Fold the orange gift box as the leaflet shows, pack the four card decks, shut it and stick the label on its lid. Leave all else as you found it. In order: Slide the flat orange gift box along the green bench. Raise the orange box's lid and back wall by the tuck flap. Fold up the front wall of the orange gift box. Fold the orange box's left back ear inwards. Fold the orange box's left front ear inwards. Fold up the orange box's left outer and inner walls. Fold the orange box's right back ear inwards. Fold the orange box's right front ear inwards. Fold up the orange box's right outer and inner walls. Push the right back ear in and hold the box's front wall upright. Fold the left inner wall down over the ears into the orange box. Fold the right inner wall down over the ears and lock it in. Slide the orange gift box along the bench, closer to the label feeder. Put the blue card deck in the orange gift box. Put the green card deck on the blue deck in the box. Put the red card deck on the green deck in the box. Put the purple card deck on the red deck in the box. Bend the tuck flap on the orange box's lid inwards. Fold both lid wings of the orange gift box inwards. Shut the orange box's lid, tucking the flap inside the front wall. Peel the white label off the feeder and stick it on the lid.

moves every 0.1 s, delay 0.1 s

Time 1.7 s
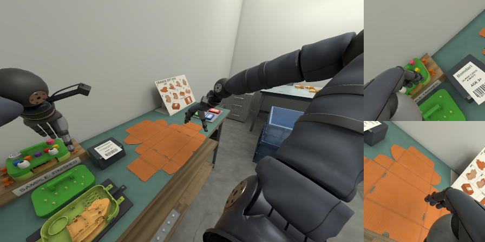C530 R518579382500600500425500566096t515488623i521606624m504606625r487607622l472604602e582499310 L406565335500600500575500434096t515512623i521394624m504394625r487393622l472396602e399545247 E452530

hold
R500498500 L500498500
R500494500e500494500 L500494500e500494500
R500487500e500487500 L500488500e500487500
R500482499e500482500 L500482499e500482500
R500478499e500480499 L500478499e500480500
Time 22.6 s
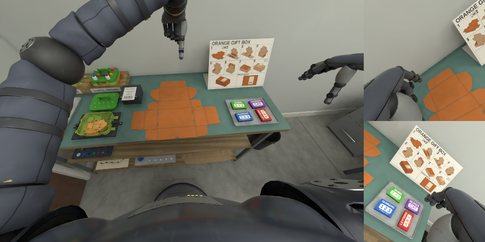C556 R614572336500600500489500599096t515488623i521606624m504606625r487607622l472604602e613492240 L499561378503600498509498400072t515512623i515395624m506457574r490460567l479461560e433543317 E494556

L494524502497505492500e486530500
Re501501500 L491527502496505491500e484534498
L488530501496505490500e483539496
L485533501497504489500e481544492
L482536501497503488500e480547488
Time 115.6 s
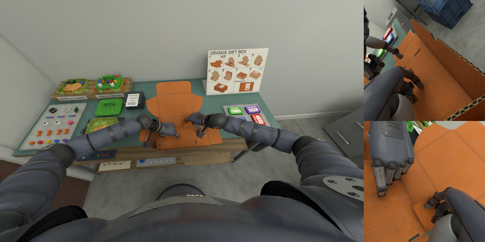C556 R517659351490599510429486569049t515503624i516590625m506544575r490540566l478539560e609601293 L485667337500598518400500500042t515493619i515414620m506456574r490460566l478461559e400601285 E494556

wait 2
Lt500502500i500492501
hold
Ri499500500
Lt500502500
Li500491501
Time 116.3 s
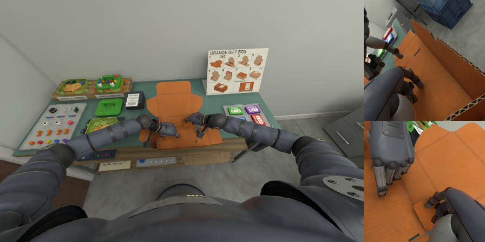C556 R517659351490599510429486569050t515503624i515591625m506544575r490540566l478539560e609601293 L485667338500598518400500500043t515493619i515414620m506456574r490460566l478461559e400601285 E494556

hold
hold
Ri500500501
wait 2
Lt500501501
hold
Ri501499499
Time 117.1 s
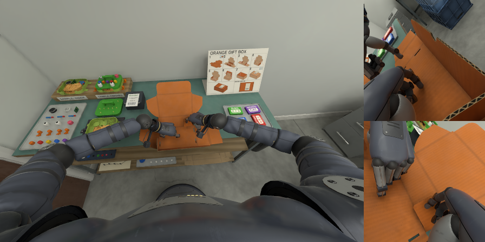C556 R517659351490599510429486569049t515503624i515591626m506544575r490540566l478539560e609601293 L485667338500598518400500500044t515493619i515413620m506456574r490460566l478461559e400601285 E494556

Lt501501500i501492500
hold
Ri500501500
Lt500501500
Lt500501500i500493501
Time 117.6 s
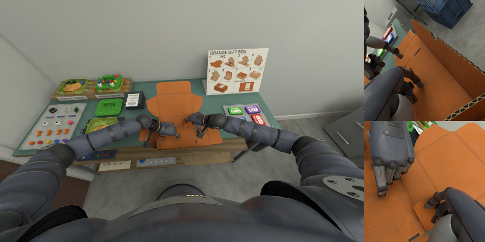C556 R517659351490599510429486569049t515503624i515590625m506544575r490540566l478539560e609601293 L485667338500598518400500500044t515493619i515413620m506456574r490460566l478461559e400601285 E494556

R500500501 Lt499500500
R502499497499500501500 Lt499500500
R506498493498500501500i499501500 Lt500499500
R510499490497500502500
R513500488496499504500i500501500 Li500494500
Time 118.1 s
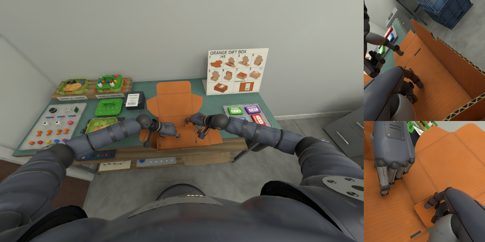C556 R519658347488599508429486569049t515503624i515591625m506544575r490540566l478539560e612599291 L485667338500598518400500500044t515493619i515413620m506456574r490460566l478461559e400601285 E494556

R516500490496499505500i500501500
R519501494495499505500
R519501497495499504500i500499500 Li500495501
R518501500496499504500i500499500
R518501502496499504500
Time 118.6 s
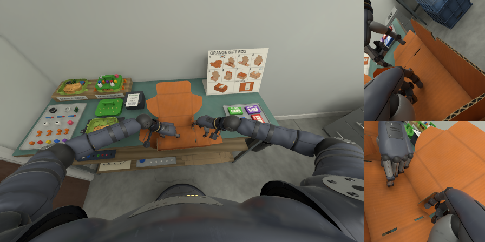C556 R528658343480598500429486569049t515503624i515591625m506544575r490540566l478539560e619593287 L485667338500598518400500500044t515493619i515412619m506456574r490460566l478461559e400601285 E494556

R517501505496499504500
R515502506496499503500
R514501506497501502500 Li500495501
R511500499501505502500
R509499491506509500500 Li500496501
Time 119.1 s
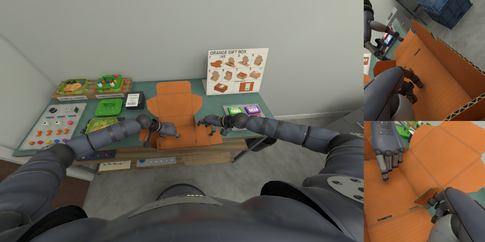C556 R536658344474597496432485571049t515503624i515590625m506544575r490540566l478539560e625585285 L485667337500598518400500500044t515493619i515413620m506456574r490460566l478461559e400601285 E494556

R507498487508511499500
R507497487509513500500
R508497487510513500500 Li501496501
R508498487510513499500
R508499487510513499500
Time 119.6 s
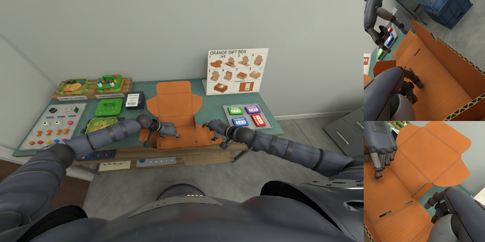C556 R540656338477595519449472581049t515503624i515590625m506544575r490540566l478539560e627594265 L485667338500598518400500500044t515493619i515413620m506456574r490460566l478461559e400601285 E494556

R507499486510513499500
R506501484510513499500 Li500497501
R506503482509512499500
R503507481506508499500
R499512483503504499500
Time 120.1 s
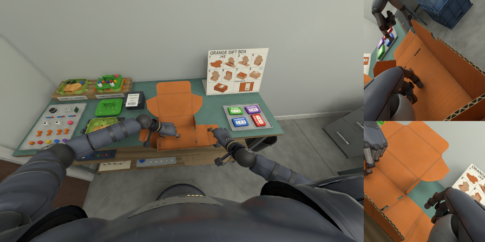C556 R544656329484591539467458585049t515503624i515590625m506544575r490540566l478539560e621605241 L485667338500598518400500500044t515493619i515413620m506456574r490460566l478461559e400601285 E494556

R498510490
Li501497501
Lt501499500
R500501501
R499501501
R492500502 Lt500498500
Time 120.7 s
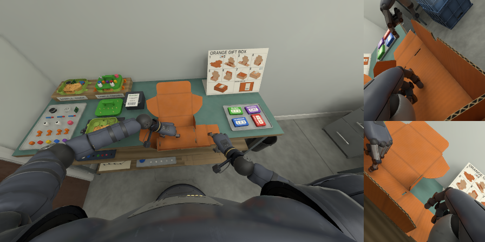C556 R543659326485591540468458585049t515503624i515590625m506544575r490540566l478539560e619607236 L485667338500598518400500500044t515493619i515413620m506456574r490460566l478461559e400601285 E494556

R484500503
R481500503
R482499504
R488497507
R496495511501500501500 Li500498501
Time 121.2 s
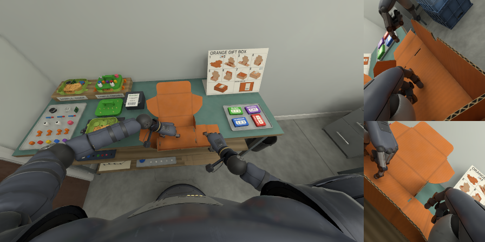C556 R535658327485591540468458585049t515503624i515590625m506544575r490540566l478539560e614613240 L485667338500598518400500500043t515492619i515413620m506456574r490460566l478461559e400601285 E494556

R499493515503500502500
R498492519505500502500 Lt501500500
R495492521507500502500
R492493521507500503500
R488493518507500503500t499502501
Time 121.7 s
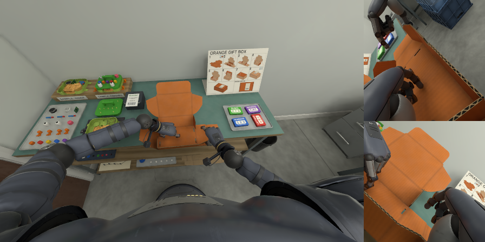C556 R533654336482586547470449581051t515501624i515590625m506544575r490540566l478539560e609617242 L485667338500598518400500500043t515492619i515413620m506456574r490460566l478461559e400601285 E494556

R483494515506500502500
R479497511504500501500t499504501
R475498509
R474500505496500499500t501504500
R473503501491500497500
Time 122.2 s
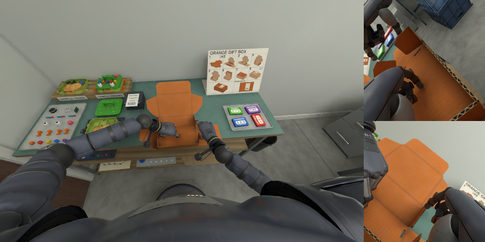C556 R521651342480582553471443577050t513502625i515590625m506544575r490540566l478539560e599625247 L485667338500598518400500500043t515493619i515413620m506456574r490460566l478461559e400601285 E494556

R475505496488500496500t502503500e488506528 Li501498501
R477507492486500495500 Lt500501500
R483507489487500495500t502501500
R488506487489500496500t502500500 Li501497501
R492505488491500497500t502499500
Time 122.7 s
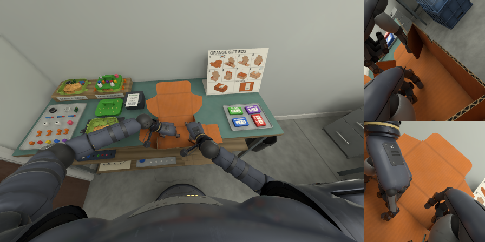C556 R510654337488593534467464587047t515506625i515590625m506544575r490540566l478539560e592628257 L485667337500598518400500500043t515493619i515414620m506456574r490460566l478461559e400601285 E494556

R496504491494500498500t501498500
R498503495496500499500
Rt501497500
Rt501497500
Rt501497500
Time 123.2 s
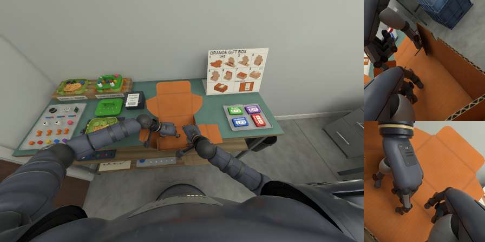C556 R508656333490596526466473590047t515505625i515590625m506544575r490540566l478539560e590628258 L485667338500598518400500500043t515493619i515414620m506456574r490460566l478461559e400601285 E494556

Lt501500500
Rt500497499 Lt500499500
hold
hold
hold
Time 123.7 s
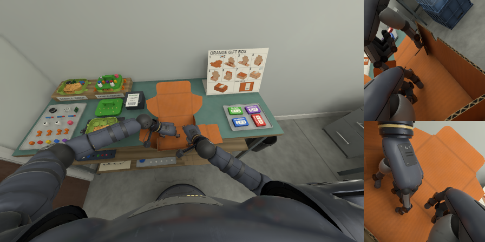C556 R508656333490596526466472590050t516502624i515590625m506544575r490540566l478539560e590628258 L485667338500598518400500500043t515493619i515413620m506456574r490460566l478461559e400601285 E494556

Rt499499500 Li501497501
R500501501
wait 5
Rt500500501
hold
hold
Rt500501500
hold
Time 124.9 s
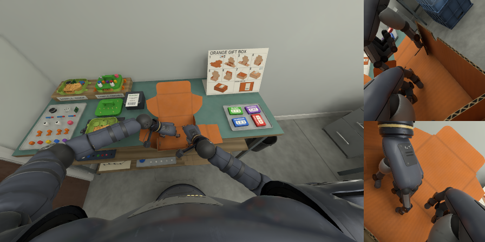C556 R508656333490596526466473590050t515502625i515590625m506544575r490540566l478539560e590628258 L485667338500598518400500500043t515492619i515413620m506456574r490460566l478461559e400601285 E494556

hold
hold
Rt501499499
R502499504502500501500
R504497509505500502500
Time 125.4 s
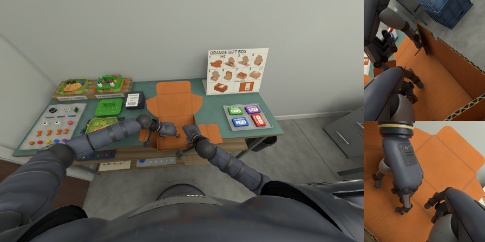C556 R508656334490596526466472590049t515504624i515590625m506544575r490540566l478539560e590628258 L485667338500598518400500500043t515492619i515413620m506456574r490460566l478461559e400601285 E494556

R507496513507500503500 Lt500501500
R510496515509500504500
R514495514511500504500
R517495511512500504500
R519496507512500504500t500500501 Li500497501
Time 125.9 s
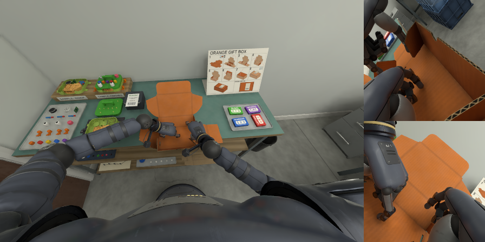C556 R514652341483588544468453583049t515503624i515590625m506544575r490540566l478539560e596626253 L485667338501598518400501500043t515493619i515414620m506456574r490460566l478461559e400601285 E494556

R519497504511500504500 Lt500499500
R518499502507500503500e510494483
R517500501503500501500e512492490
R516501500e511493493 Li501497501
R515502498e510493492
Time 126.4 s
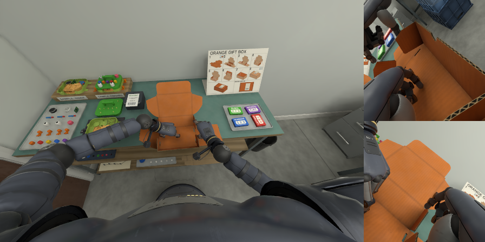C556 R524651342480582553470443577049t515503625i515590625m506544575r490540566l478539560e602622245 L485668338501598518400500500043t515493619i515413620m506456574r490460566l478461559e400601285 E494556

R516502498e510493492
R517502497e512491491
R522503496e514489489
R526503495e516486486
R527503495e515486486
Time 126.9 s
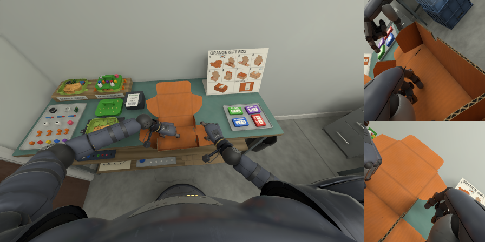C556 R535652339480582553470443577049t515503625i515590625m506544575r490540566l478539560e610617240 L485667338500598518400500500043t515492619i515413620m506456574r490460566l478461559e400601285 E494556

R525502495e512487486
R515502497e507492491
R505501500e502497497
hold
R500501501
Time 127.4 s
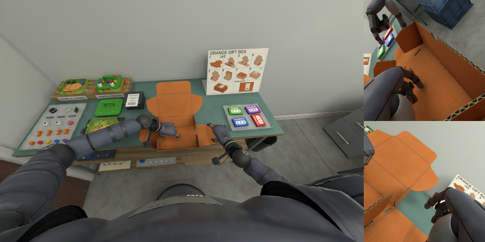C556 R542653338480582553470443577049t515503625i515590625m506544575r490540566l478539560e613613236 L485668338501598518400501500043t515492618i515413620m506456574r490460566l478461559e400601285 E494556

R501502501i500498498
R512506503499499500500t500504496i500490486
R526511504498496499500t500509489i501489482
R537515505496494499500t501511483i501494488
R542517506495494499500t500506488i500498494
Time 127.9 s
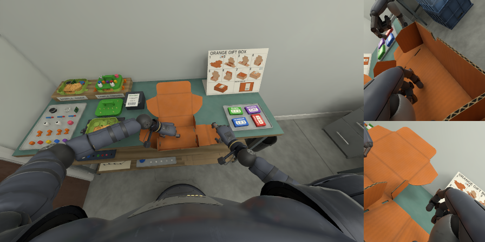C556 R552657339478584550466446577034t516512615i516578609m506544575r490540566l478539560e619607237 L485668338501598518400500500042t515492618i515413620m506456574r490460566l478461559e400601285 E494556

R537519506496494498500t500503492i500499498
R527521504497496498500t499501501i500498499m500500499
R515524502498498499500t500501498i500501500 Li501497501
R505526501i500501500
R494521501
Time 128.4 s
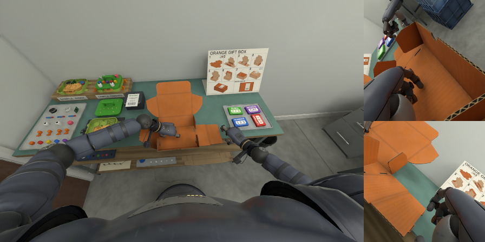C556 R565669340477587544460450577030t516516607i516578608m506544574r490540566l478539560e620606237 L485668338501598518400501500042t515492618i515413620m506456574r490460566l478461559e400601285 E494556

R485513500m500500501 Lt501500500
R481506499
R481501499
R487494499
R496486500
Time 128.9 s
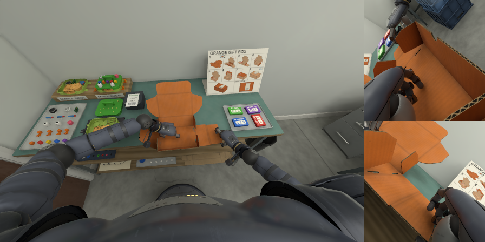C556 R556671339477587544460450577030t516516607i516578607m506544575r490540566l478539560e616610238 L485668338501598518400501500042t515492618i515413620m506456574r490460566l478461559e400601285 E494556

R499478501
R497473501e520479511
R493468501e521477515
R489464500e519476517
R482462499
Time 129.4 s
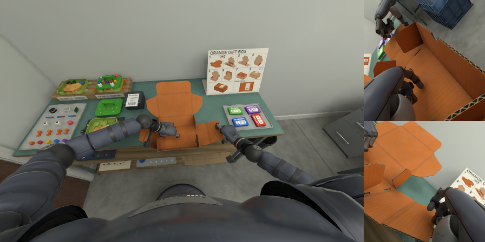C556 R553655339477587544460450577030t516516607i516578607m506544575r490540566l478539560e626599245 L485667338501598518400501500042t515492618i515413620m506456574r490460566l478461559e400601285 E494556

R476462499
R470466498
R465470497
R463476497
R462483498 Li500497501
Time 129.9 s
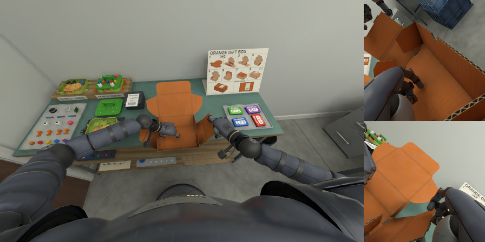C556 R536637337477587544460450577030t516516607i516578607m506544575r490540566l478539560e626599256 L485668338501598518400501500042t515492618i515414620m506456574r490460566l478461559e400601285 E494556

R463489498t501500500
R465493498e476526514 Lt500501500
R469498498e476524511
R472502498e476522507
R475507498e477521503 Lt500500499
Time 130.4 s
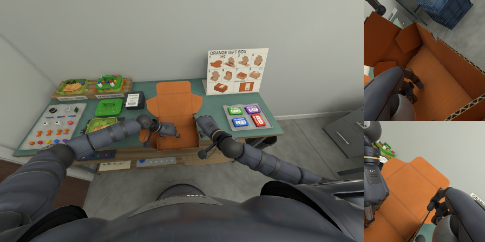C556 R518634335477587544460450577030t516516607i516578607m506544575r490540566l478539560e612614262 L485668338501598518400501500043t515493618i515414620m506456574r490460566l478461559e400601285 E494556

R476510499 Lt500499500
R480512499
R485513500 Lt500500501
R489513500 Lt500501501
R492512500 Li501497501
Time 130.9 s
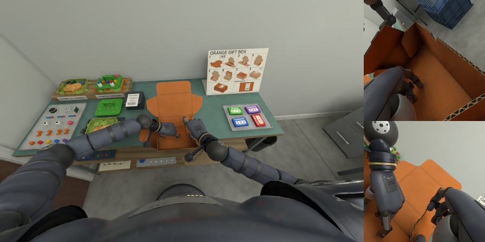C556 R508640334477587544460450577029t516517607i516578607m506544575r490540566l478539560e602621262 L485668338500598518400500500042t515492618i515414620m506456574r490460566l478461559e400601285 E494556

R496508501
Rt501498500 Lt500502500
hold
hold
Li501496501
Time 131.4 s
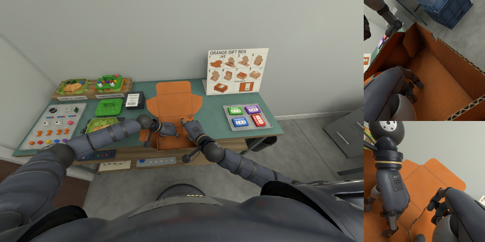C556 R506641334477587544460450577030t516517607i516578607m506544575r490540566l478539560e601622261 L485667338501598518400501500043t515493618i515414620m506456574r490460566l478461559e400601285 E494556

Rt500498500
hold
Rt500497500 Lt500502501
hold
Rt500497500 Li502496501
hold
Lt500502500
Rt500498500 Li501495501
hold
Rt500499500
hold
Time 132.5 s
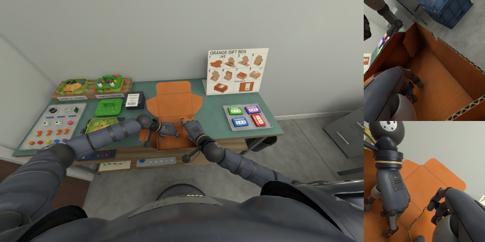C556 R507641334477587544460450577031t516515607i516578607m506544575r490540566l478539560e601622261 L485667338500598518400500500043t515493619i515414620m506456574r490460566l478461559e400601285 E494556

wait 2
Li500495501
Rt500500499
R503497502
R506493502
R510490503
R514488503
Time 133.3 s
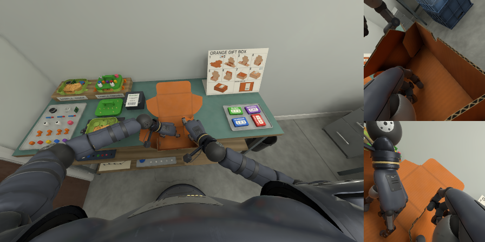C556 R509639334477587544460450577030t516516607i516578607m506544575r490540566l478539560e604620262 L485667338500598518400500500043t515493619i515414620m506456574r490460566l478461559e400601285 E494556

R518488503
R521490503
R522494503
R524497504e524478498
R528501505
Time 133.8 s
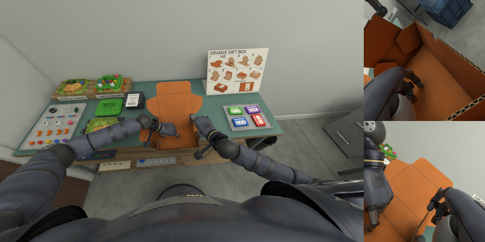C556 R519634335477587544460450577030t516516607i516578607m506544575r490540566l478539560e615611261 L485667338500598518400500500043t515493619i515414620m506456574r490460566l478461559e400601285 E494556

R531504504
R530507504t501500500
R527509504t501500500
R523510504t500501500
R519510503t499500500
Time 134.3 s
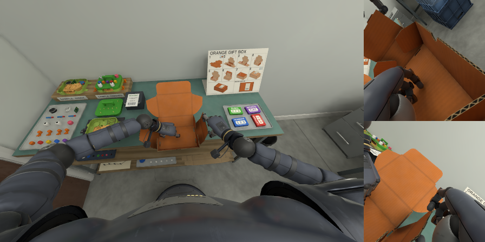C556 R535637337477587544460450577030t516516607i516578607m506544575r490540566l478539560e626599256 L485668338500598518400500500043t515493619i515414620m506456574r490460566l478461559e400601285 E494556

R518509503
R520507503 Li500495500
R525504504
R528501504 Li501495500
R520500503
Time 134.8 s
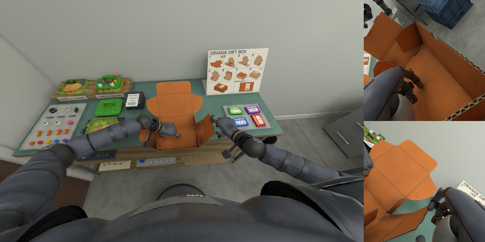C556 R547640338477587544460450577030t515516607i516578607m506544575r490540566l478539560e632590251 L485668338500598518400500500043t515493619i515413619m506456574r490460566l478461559e400601285 E494556

hold
hold
hold
Lt501501500
Rt501498503i500504502m500500502
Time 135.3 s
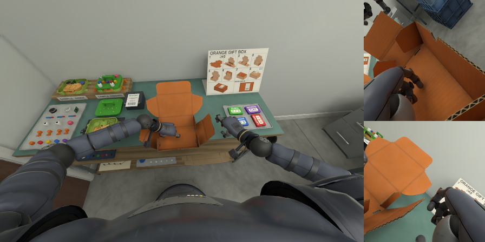C556 R551640339477587544460450577030t515516607i516578607m506544575r490540566l478539560e632589250 L485668338500598518400500500043t515493619i515413619m506456574r490460566l478461559e400601285 E494556

Rt502486510i500519506m499506515r500500508l500500502 Li500495502
Rt502471512i502535505m498536538r498517537l500502522 Lt500501500
Rt500459502i504542498m498569535r496558547l496531544
Rt497462489i505528494m499579513r495586527l491572531
Rt496477487i504516494m500553495r500568503l490580501 Lt500499500
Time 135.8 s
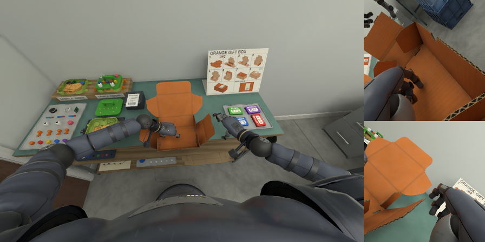C556 R551640339477587544460450577096t517475615i519623610m504608616r486593616l474570605e632589251 L485668338501598518400501500044t515493619i515413620m506456574r490460566l478461559e400601285 E494556

Rt499489491l495553480
Rr502513493l499520484 Li501496501
R500500502l500506493
R496495505496503499500
R492488507490508498500
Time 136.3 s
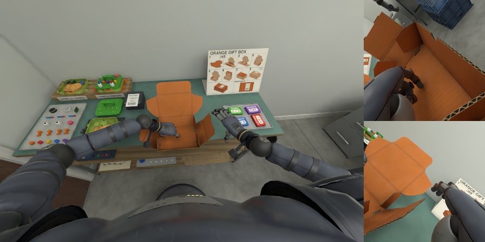C556 R550639339478588543461452579096t515464606i521630607m504630608r488631605l469625584e632588253 L485668338501598518400501500043t515493619i515413620m506456574r490460566l478461559e400601285 E494556

R489485508487510497500
R488486508486510496500e491509532
R485489508486510496500e483520533
R482492508486510496500
R476499508486510496500 Li501496500
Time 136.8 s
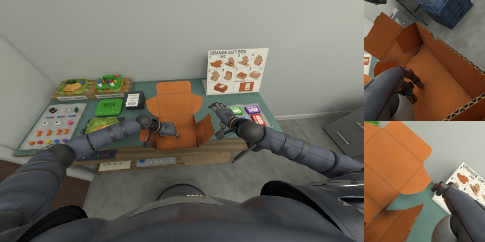C556 R544632342490596524474474593096t516464606i521630607m504630608r488631605l469625583e628592267 L485667338501598518400501500043t515493619i515413620m506456574r490460566l478461559e400601285 E494556

R470507508486510496500
R465515507487509497500
R462521506489508497500
R466521506491507497500
R472519505493506497500
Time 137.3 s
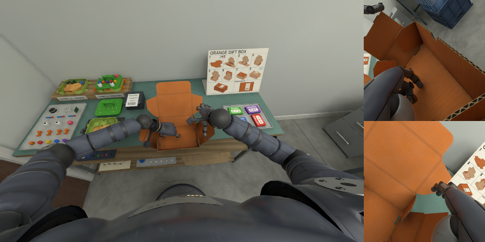C556 R524640344499600500491500600096t516464606i521630607m504630608r488631605l469625583e598614287 L485668338500598518400500500043t515492618i515413619m506456574r490460566l478461559e400601285 E494556

R482518502495504498500 Li501497501
R491518500497502499500e490505502
R497518499e498503497
R499518499e501503494
R500515497
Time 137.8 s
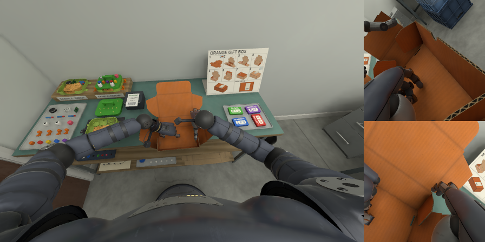C556 R518650344501600495495505600096t516464606i521630607m504630608r488631605l469625583e591617288 L485668338500598518400500500043t515492618i515413619m506456574r490460566l478461559e400601285 E494556

R501510496498500500500 Li501497502
R502505493497500500500 Li501498502
R502502490497500500500 Lt499500500
R502502488
R501502488498500500500
